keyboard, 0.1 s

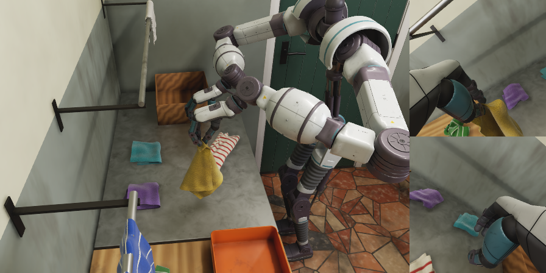R -33 904 1336, -21 98 -2, -97 -22 -9, 44, tips 21 26 153, 30 90 155, 6 90 155. L -19 754 983, -23 97 -4, 96 23 13, 0, tips 23 -44 154, 34 -63 155, 6 -63 154. Base. Camera 1913, 0 60 80, 100 1 0

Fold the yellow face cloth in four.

R> x1 L> r6
